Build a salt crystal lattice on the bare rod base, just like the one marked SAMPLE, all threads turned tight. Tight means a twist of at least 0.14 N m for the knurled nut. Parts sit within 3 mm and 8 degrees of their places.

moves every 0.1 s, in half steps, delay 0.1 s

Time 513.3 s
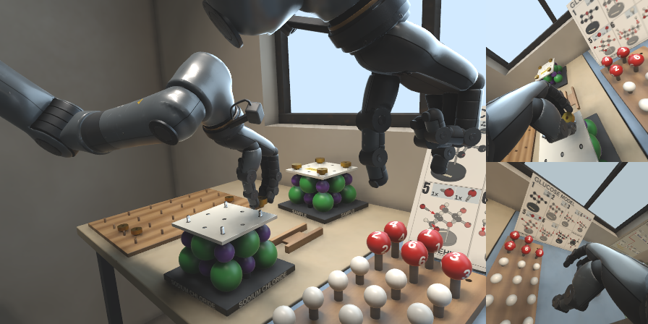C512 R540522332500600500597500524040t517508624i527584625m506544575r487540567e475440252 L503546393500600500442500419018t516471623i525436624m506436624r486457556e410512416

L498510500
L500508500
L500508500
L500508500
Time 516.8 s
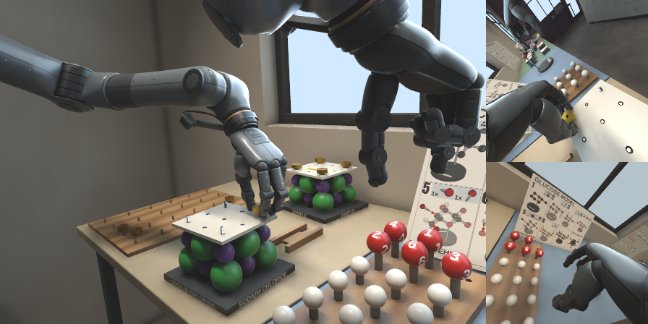C512 R540522332500600500597500524040t517508624i527584625m506544575r487540567e475440252 L502550394499600501433499574025t518474623i525432625m506432624r486457557e406492442

L502500496500400498500
L502500496502396498500
L502500496502392500500m500499500r500501501
L502500498502388500500t499497500i500502500m500502500r500503510
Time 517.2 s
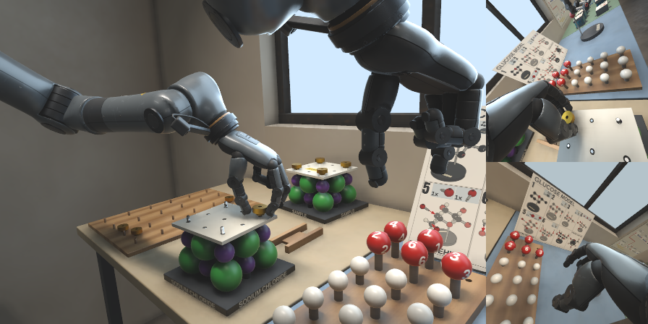C512 R540522332500600500597500524040t517508624i527584625m506544575r487540567e475440252 L502550393500600500400500509026t518475623i525432625m506432624r486457557e398504440

L502500500502388500500t499495500i500505500m500505500
L502500500502390500500
L502500500502408500500t499500500i500501500m500500499
L500500498504434500500t501493498i500502499m500502499r500500499
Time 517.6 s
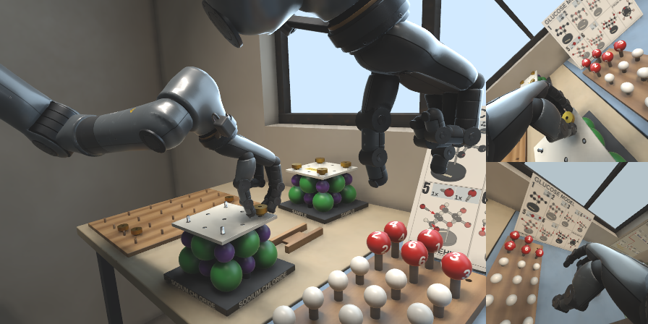C512 R540522332500600500597500524040t517508624i527584625m506544575r487540567e475440252 L503549393500600499424499435020t517472624i525436625m506435625r487460567e403513424

L498500500504482502500t502487496i500505498m500506497r500500497e513498487
L496500500502528502500t502483495i499507498m500509497
L496500502500570502500m500510496r500500497
L496500504498596500500i499507498r500500497e459480582
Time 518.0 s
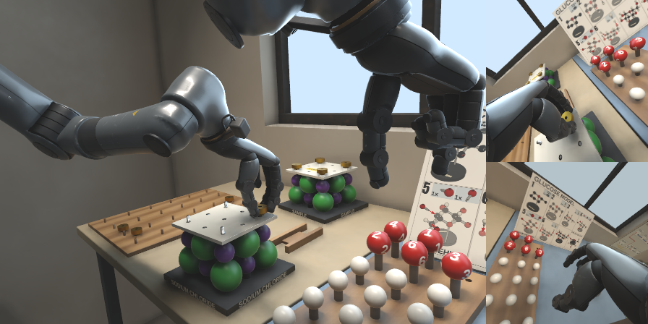C512 R540522332500600500597500524040t517508624i527584625m506544575r487540567e475440251 L502550393500600500425500434017t518469623i525437624m506434624r487460564e406514419

L496500504498608500500t500485496r500500497
L498500504500612500500m500509497r500500497
L498500504500612500500r500500497
L499500506498610498500
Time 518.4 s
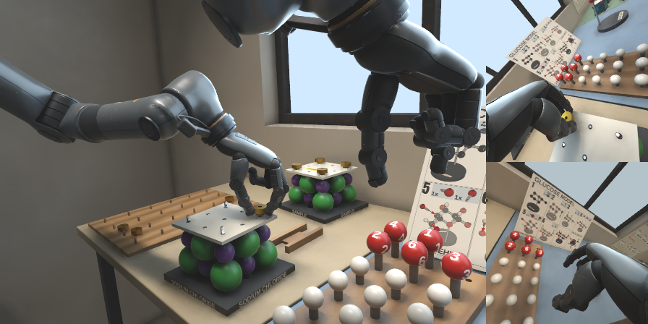C512 R540522332500600500597500524040t517508624i527584625m506544575r487540567e475440251 L502550393499600501400499508016t518469623i525437624m506435624r487460560e399508436

L501500506498604500500t499485495r500499498
L503500506498600500500
L503500506500598500500
L505498506500598500500r500499499
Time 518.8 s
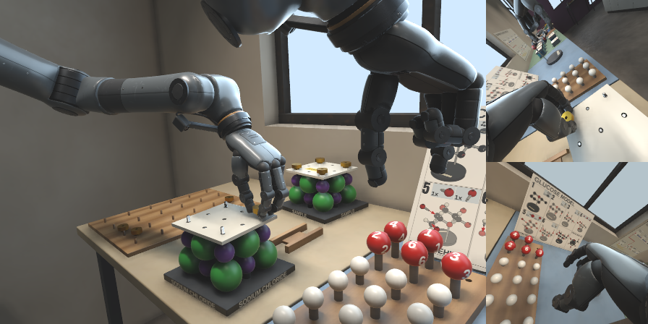C512 R540522332500600500597500524040t517508624i527584625m506544575r487540567e475440251 L501550393500600501434499575016t518469623i525437624m506435624r487459558e403494444

L506498503498592500500t499492498i500504499m500505498
L506498501498576500500t500499500i500501500m500501500r500501500
L504498500498542500500t500501500i500499500m500499500r500501501
L504498500498494500500t499501500i500499500m500498500
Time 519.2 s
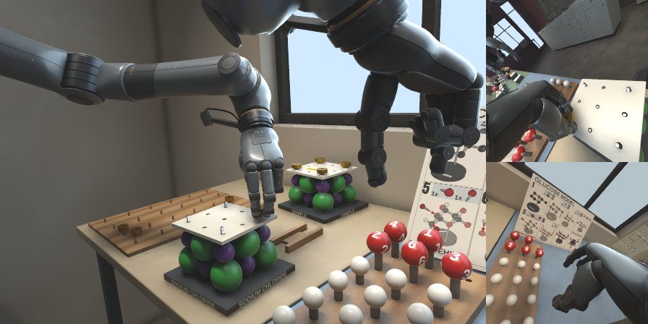C512 R540522332500600500597500524040t517508624i527584625m506544575r487540567e475440252 L502550393500600500488500599018t519470624i525436624m506435625r487459557e416489435

L502500502500450500500t499502500i500498500m500497500
L498500502502420502500t499502500i500498500m500497500
L498502500500406500500i500498500e435530542
L498500498498402500500e438544524
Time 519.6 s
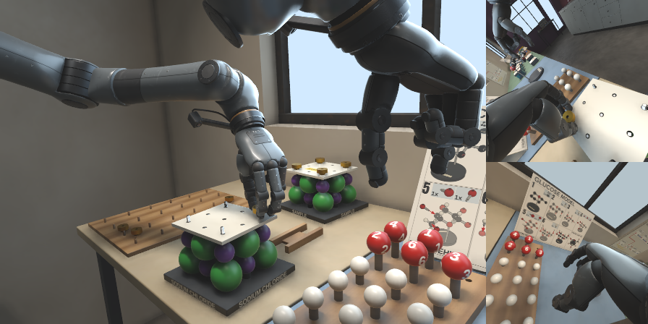C512 R540522332500600500597500524040t517508624i527584625m506544575r487540567e475440252 L502550394500600501449499586024t518473624i525432625m506431624r487459558e410491440

L498500496498404500500i500500499
L500500496500402498500
L501502494502398500500t499501500r500500502
L502502496502392500500i500500501r500500503
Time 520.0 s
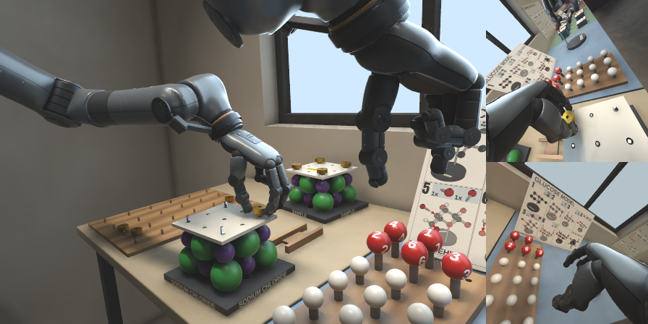C512 R540522332500600500597500524040t517508624i527584625m506544575r487540567e475440252 L502550393500600500405500530025t518474624i525432624m506431624r487459558e399500442

L502500498502390500500t499499500i500498501m500501500r500501508
L502502500502388500500t499495500i500503501m500505500
L502502500502390502500i500505500r500500505
L502500500502406502500t500496500i499506500m500505500
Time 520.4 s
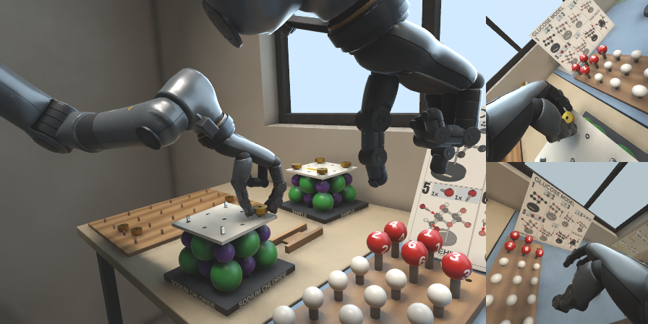C512 R540522332500600500597500524040t517508624i527584625m506544575r487540567e475440252 L502549393500600499413500451022t517472624i525433625m506433625r487460566e401512428

L500500500502430502500t501495499i500502499m500501499
L498502500502460502500t502488497i500504499m500504498r500500497
L498502500502484502500t503481494i500507498m500507497
Lt503486496i500505498m500506498r500500497
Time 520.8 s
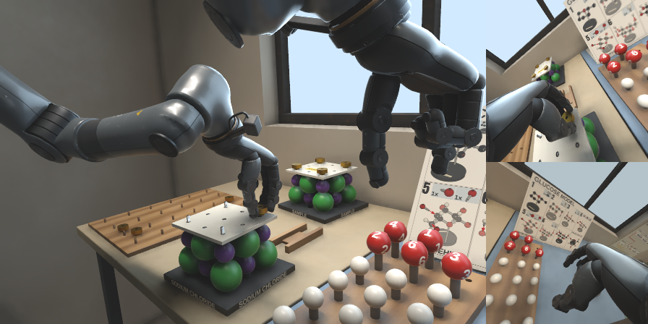C512 R540522332500600500597500524040t517508624i527584625m506544575r487540567e475440252 L502550393500600499441500419019t516471624i525435625m506434624r487460565e407514415

Li499507498m500507498r500500497
Lr500500497
L500500500500518500500t502487497r500500497e494496523
L498500500500542500500
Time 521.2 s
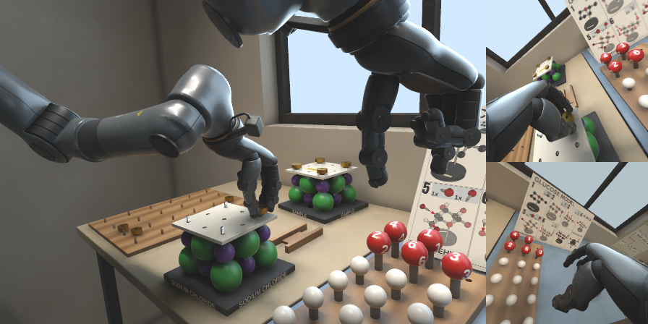C512 R540522332500600500597500524040t517508624i527584625m506544575r487540567e475440252 L502550393500600500440500420018t517470623i525435625m506435624r487460561e408514414

L498500502500570500500t501486496r500500497
L498502502500596500500t501487496
L498502502500608500500t501485496r500499498e461472586
L498500502498612500500t501483495i499508498m500507498
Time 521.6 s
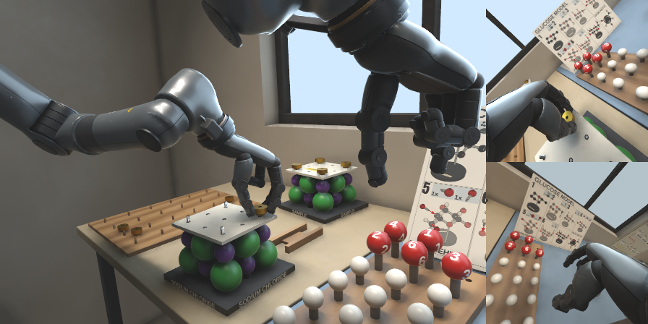C512 R540522332500600500597500524040t517508624i527584625m506544575r487540567e475440252 L502550393500600501406500465018t517470624i525435625m506436624r487460558e401513427

L498500502498612500500t501482494i499510497m500508497r500499499
L500502504498610500500r500499499
L500502504498606500500r500499499
L500500504498600500500t500483494r500499499
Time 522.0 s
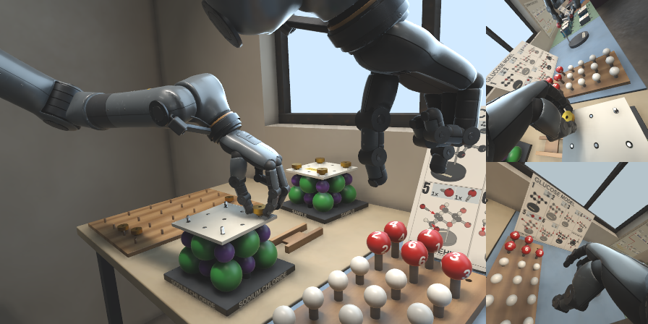C512 R540522332500600500597500524040t517508624i527584625m506544575r487540567e475440252 L502550393500600501411499545017t518470623i525435625m506436624r487458557e399502441

L502500504498596500500
L502500504500598500500
L502500504500594500500t500489497i500506498m500505498
L502498502498578502500t500498500i500501500m500501500
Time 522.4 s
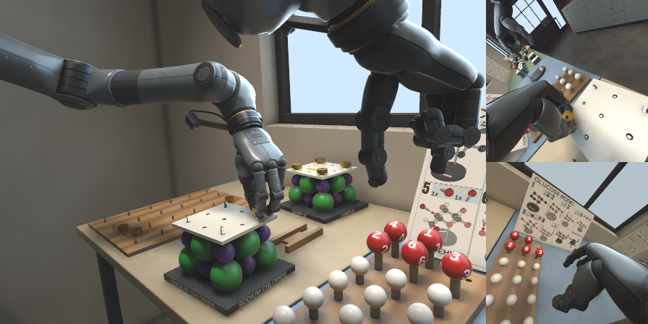C512 R540522332500600500597500524040t517508624i527584625m506544575r487540567e475440251 L502550394501600501463499593017t518469623i525435625m506436624r486457556e409491441

L502498500498546502500t500501500i500499500m500499500
L502500500498498500500t500501500i500499500m500499500
L500500500500454500500t500502500i500498500m500498500
L496500502502422502500t500502500i500498500m500497500
